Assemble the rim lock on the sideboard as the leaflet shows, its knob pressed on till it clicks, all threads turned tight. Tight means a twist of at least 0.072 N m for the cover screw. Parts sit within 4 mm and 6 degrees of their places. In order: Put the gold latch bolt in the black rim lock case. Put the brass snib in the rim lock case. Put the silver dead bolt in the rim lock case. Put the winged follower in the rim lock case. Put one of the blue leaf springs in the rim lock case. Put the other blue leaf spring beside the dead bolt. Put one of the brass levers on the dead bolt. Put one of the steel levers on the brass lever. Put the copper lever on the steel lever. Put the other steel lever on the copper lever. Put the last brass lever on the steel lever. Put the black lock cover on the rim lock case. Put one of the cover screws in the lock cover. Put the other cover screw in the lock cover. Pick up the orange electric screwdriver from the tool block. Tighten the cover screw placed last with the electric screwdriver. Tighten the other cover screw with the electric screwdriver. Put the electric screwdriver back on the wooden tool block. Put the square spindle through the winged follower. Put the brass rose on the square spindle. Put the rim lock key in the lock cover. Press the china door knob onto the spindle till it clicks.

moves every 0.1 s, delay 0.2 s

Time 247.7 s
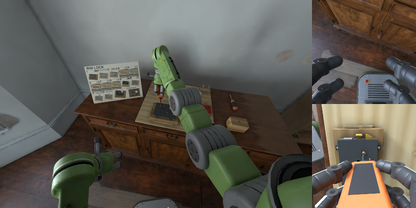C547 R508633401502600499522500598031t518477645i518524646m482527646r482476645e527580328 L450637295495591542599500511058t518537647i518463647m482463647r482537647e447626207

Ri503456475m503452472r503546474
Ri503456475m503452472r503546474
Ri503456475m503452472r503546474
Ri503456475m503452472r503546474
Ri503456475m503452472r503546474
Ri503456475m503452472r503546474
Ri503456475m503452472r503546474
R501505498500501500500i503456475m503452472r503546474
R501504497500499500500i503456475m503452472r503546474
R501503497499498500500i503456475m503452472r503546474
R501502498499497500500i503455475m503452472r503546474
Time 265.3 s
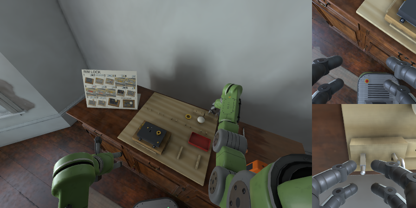C547 R611667386512597523413500548018t519483646i518517646m482517646r482483646e571613302 L450637295495591542599500511058t518537647i518463647m482463647r482537647e447626208

hold
Rt500503500i500497500m500497500r500504500
Rt500505500i500496500m500496500r500505500
Ri500496500m500496500r500505500
Rt500505500i500496500m500496500r500505500
Rt500504500i500496500m500496500r500505500
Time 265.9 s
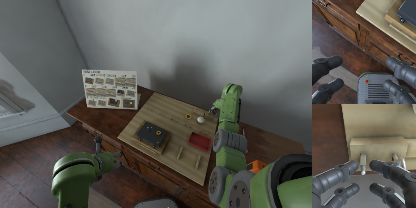C547 R611667386512597523413500548012t519487646i518515646m482515646r482486647e571613302 L450637295495591542599500511058t518537647i518463647m482463647r482537647e447626207

Rt500505500i500496500m500496500r500505500
Rt500499500i500501500m500496500r500505500
Rt500499500i500501500m500496500r500505500
Rm500496500
Rm500495500
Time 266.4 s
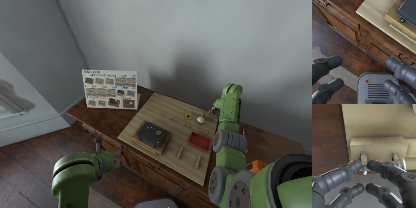C547 R611667386512597523413500548006t519490647i518512647m482510646r482493647e571613302 L450637295495591542599500511058t518537647i518463647m482463647r482537647e447626208

Rt500504498i500494498m500495498r500506497
Rt500508497i500489496m500491495r500511495
Rt500508497i500489496m500490495r500512494
Rr500511495
Rm500491496
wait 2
R499493499
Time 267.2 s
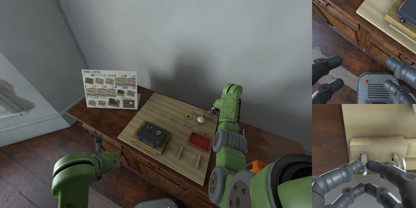C547 R611667386512597523413500548004t519491646i518511646m482507646r482495647e571614302 L450637295495591542599500511058t518537647i518463647m482463647r482537647e446626207

R499487499
R499482499
R499481498
R499479498
R498476498
R493470497
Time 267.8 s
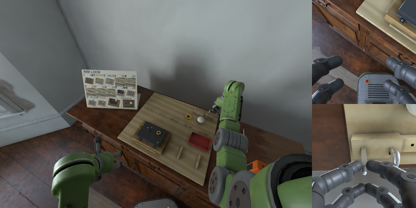C547 R611661386512597523413500548004t519491646i518511646m482507646r482495647e571612302 L450637295495591542599500511058t518537647i518463647m482463647r482537647e446626207

R485467494
R469476488
R454488482
R445497479
R444498478
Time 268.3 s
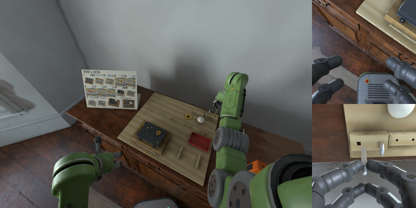C547 R604648384513596523412500548004t519491646i518511646m482507646r482495647e568608300 L450637295495591542599500511058t518537647i518463647m482463647r482537647e446626207

R445499478e475508477
R445500479e476506477
R445501479e478505478
R445500479
R446500479
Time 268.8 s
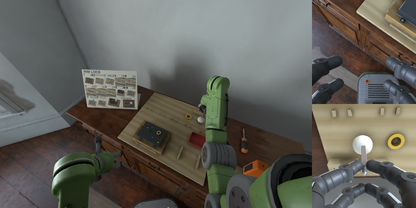C547 R580647375513596523413500548004t519491646i518511646m482507646r482495647e556614289 L450637295495591542599500511058t518537647i518463647m482463647r482537647e447626208

R446499479
R445500478499499500500
R445500478
R445500479
R446500479
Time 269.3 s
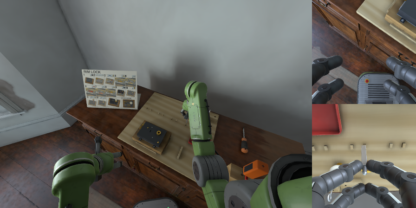C547 R549647364513596523412500548004t519491646i518511646m482507646r482495647e546617279 L450637295495591542599500511058t518537647i518463647m482463647r482537647e447626208

R446499479
R447499479
R450499480e487496494
R455500482e488496496
R467502487e491499498
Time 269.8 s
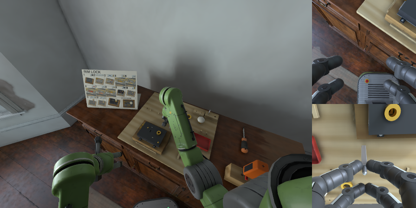C547 R521647354513596523412501548004t519491646i518511646m482507646r482495647e538618274 L450637295495591542599500511058t518537647i518463647m482463647r482537647e447626208

R478504491e494501499
R490503495
hold
hold
hold
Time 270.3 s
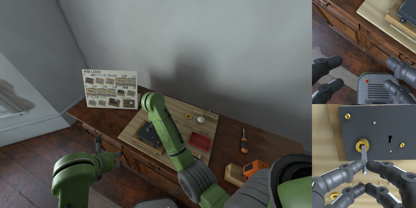C547 R506648348513597523412501548004t519491646i518511646m482507646r482495647e534617272 L450637296495591542599500511058t518537647i518463647m482463647r482537647e447626208

R501500499
hold
R501500499501500500500
R502500498502499501500
hold
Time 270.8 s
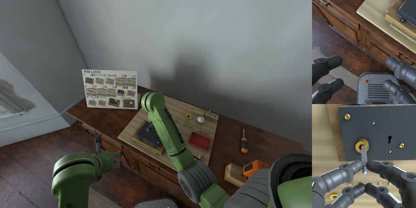C547 R506648348513597523412500548004t519491646i518511646m482507646r482495647e534617272 L450637295495591542599500511058t518537647i518463647m482463647r482537647e447626208

R503501498502500500500
R502502498
R501504498
R500505499
R500507500
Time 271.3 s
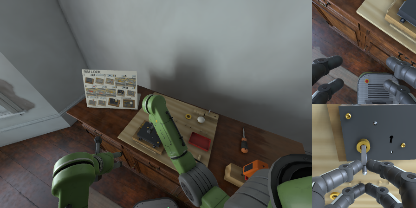C547 R506649347512596525412499547004t519491646i518511646m482507646r482495647e535619271 L450637296495591542599500511058t518537647i518463647m482463647r482537647e447626208

R501508500
R501509499
R501508499
R500506499
R500506499
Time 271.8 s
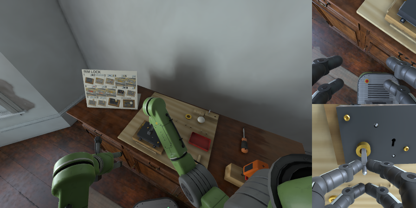C547 R507653347512596525412499547004t519491646i518511646m482507646r482495647e535621270 L450637295495591542599500511058t518537647i518463647m482463647r482537647e447626208

R500508499
R501510499
R501510499
R501510499
R501509499
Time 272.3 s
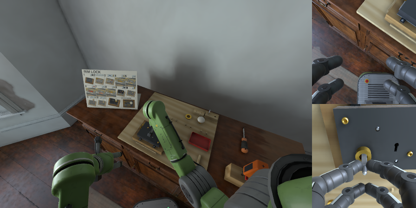C547 R506657347512596525412499547004t519491646i518511646m482507646r482495647e536624269 L450637295495591542599500511058t518537647i518463647m482463647r482537647e447626208

R500506499
hold
hold
hold
hold
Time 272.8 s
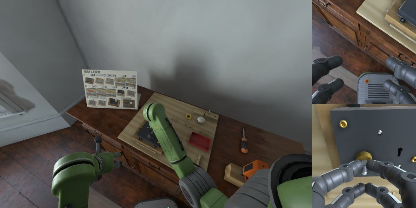C547 R506661347512596525412499547004t519491646i518511646m482507646r482495647e536626269 L450637296495591542599500511058t518537647i518463647m482463647r482537647e447626208

hold
R502500500
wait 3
Rt500503499i500494498m500494498r500506497
Rt500488504i500511504m500512504r500488504
Rt500467507i500532507m500537507r500470507
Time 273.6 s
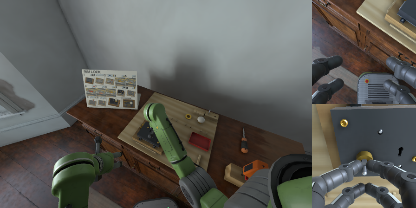C547 R507661347512596525412499547004t519491646i518511646m482507646r482495647e536626269 L450637296495591542599500511058t518537647i518463647m482463647r482537647e447626208

Rt500446502i500553503m500560501r500447504
Rt500454497i500544499m500546498r500449498
R500500500t500471494i500534494m500533493r500463495
Ri500518495r500478494
Rt500495498
